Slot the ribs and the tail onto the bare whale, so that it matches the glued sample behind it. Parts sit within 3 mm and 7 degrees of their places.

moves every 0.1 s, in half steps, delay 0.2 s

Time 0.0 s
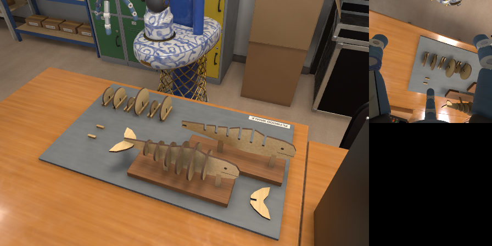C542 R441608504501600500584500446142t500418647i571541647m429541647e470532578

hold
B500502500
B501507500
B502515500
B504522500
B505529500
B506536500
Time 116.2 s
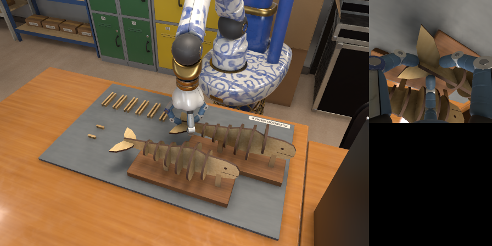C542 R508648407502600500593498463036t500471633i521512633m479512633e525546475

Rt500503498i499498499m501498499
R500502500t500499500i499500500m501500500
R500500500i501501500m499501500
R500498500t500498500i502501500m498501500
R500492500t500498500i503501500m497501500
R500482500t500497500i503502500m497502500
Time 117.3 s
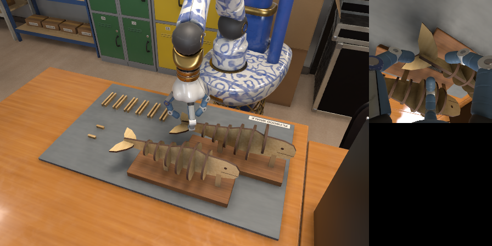C542 R509638408502600500593498463066t500459642i535520642m465520642e527543480

R524424556
R524434560
R522448556t500499500
R517458547
R512466535t500499500
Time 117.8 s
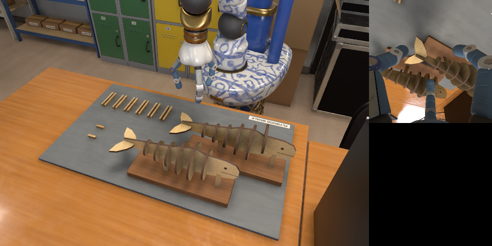C542 R514619421502600499593498463084t500451647i543525646m457525646e537535496

R508476521
R505484510
R500492502
R498496500502500500500
hold
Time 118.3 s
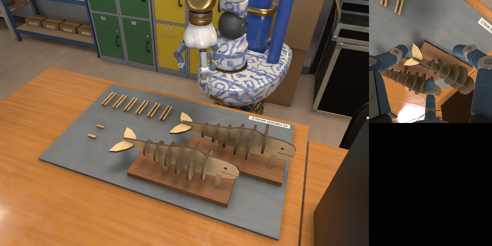C542 R516613426502600500593498463085t500450647i543525646m457525646e541533501

hold
hold
Rt500495501i504503501m496502501
Rt500485502i513508502m487508502
Rt500475501i522513501m478512501
Rt500477500i522513499m477513499
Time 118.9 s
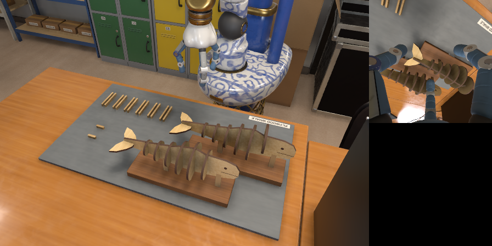C542 R516613426502600501593498463096t500444648i548528648m452528648e541533501

Rt500484498i515509498
Rt500492498
hold
hold
R502494498500498498500t500505500i498498500m502499500
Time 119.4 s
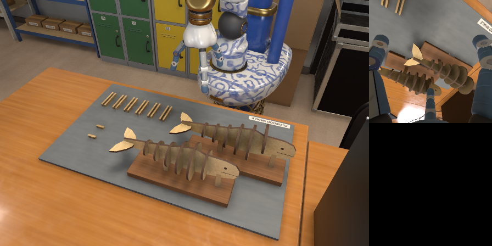C542 R516613426502600501593498463142t500418647i570541647m429541647e541533501

R508486495498496498500t500513500i493496500m507496500
R516482484496488496500t500512500i490494500m510494500
R529482471491478495500t500503500i499499500m501500500
R544490455489468491500t500501501i495497501m504498501
R557496444489460487500t500499500i497498500m503499500
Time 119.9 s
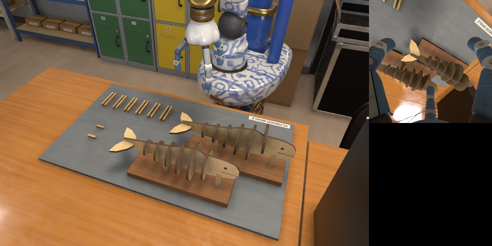C542 R519610423505600498596495472127t500430647i562536647m437536647e541533500

R567504431486452481500t500501499i497498499m502498499
R576512420484446478500t500502499i499499499m501499499
R580518415485442475500t500502500i499499500m501499500
R580524413487440475500t500506501i493496501m508496501
R576528418491444475500t500500501i499500500m501500500
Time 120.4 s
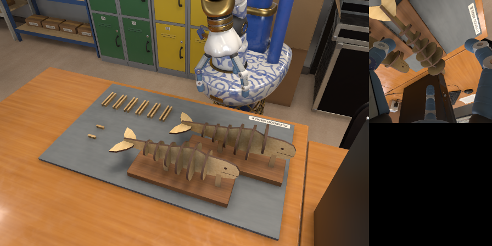C542 R538612405523597493596478517123t500431646i560534647m439535647e535538488

R569530427493450475500t500503501i495497501m505497501
R560532438496458478500t500498499i503502499m497502499
R549534447496466482500
R536532460497474486500t500498499
R525530471499482490500
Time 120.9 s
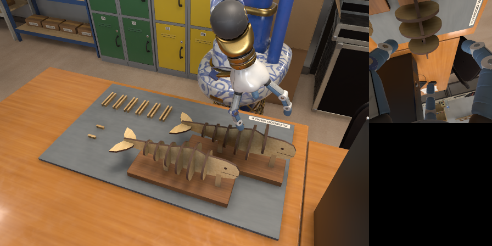C542 R556619387543590503574463556118t500432647i557533647m442534647e527552465

R514522484499490494500
R507516493
R502508500
hold
hold
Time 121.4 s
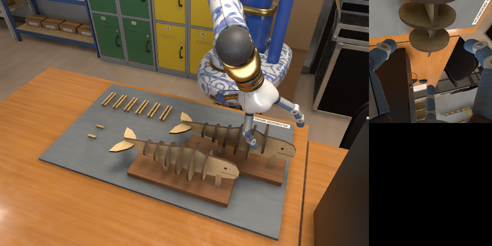C542 R560625383547588507567459563121t500432646i559534646m441534647e526558459

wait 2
R502506502498498500500t500505500i497498500m502498500
R508514501496498500500t500507500i495497500m504497500
R512524501m504497500
R516532502498500500500t500499500i499499500m501500500
R516534502t500502501i494497501m506497501
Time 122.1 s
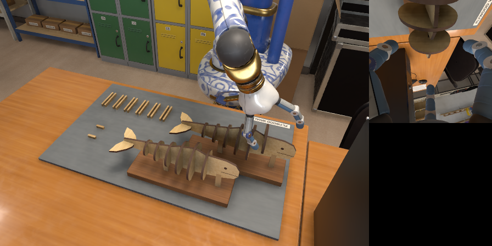C542 R561627383547588506566461564113t500437646i555532646m443532646e526558459

R516528502t500498500i499499500m502499500
R512522501t500501500i497498500m503498500
R508514501t500507500i491495500m510494500
R504508502t500501500i501501500m499500500
hold
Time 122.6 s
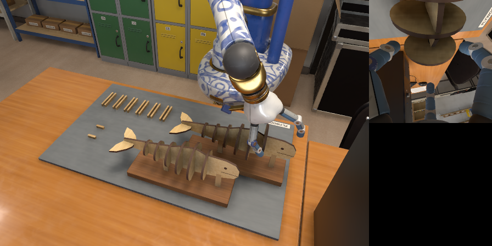C542 R564634383547588505566461564106t500437647i552529647m448530647e526559458

Rt500497500
R500498500
hold
hold
Rt500506500i491495501m499501501
hold
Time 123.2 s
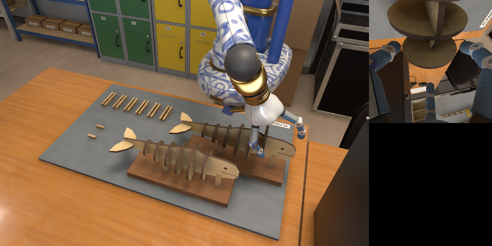C542 R565635384547588505566461564107t500438647i553531647m447530647e526559458

Ri491495500m499501501
Ri491495500m498501501
Rt500505499i491494499m498502500
Ri492493499m497502500
Rt500508499i493492499m497502500
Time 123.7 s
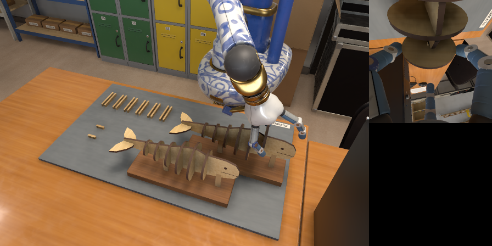C542 R565635384547588505566461564101t500442647i544527647m444532648e526559458

Rt500510500
Rt500512500m497501500
Rm497501500
hold
hold
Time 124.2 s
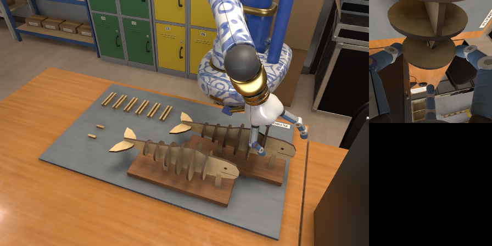C542 R565635383547588505566461564103t500444646i544527647m440535648e526559458

R500496500
R500492500
R500488500
R502488500
R502488500
R500490502498500502500
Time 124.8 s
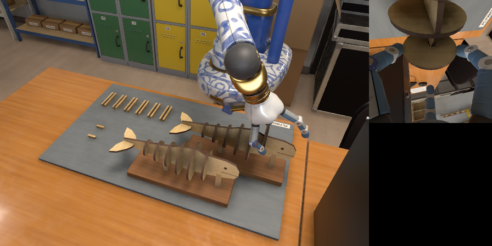C542 R565633383547588505566461564104t500445646i545528647m438535648e526558459

R500492504490502505500
R503496508481502506500
R503498510477502506500
R503498510479502508500
R503498508486502505500
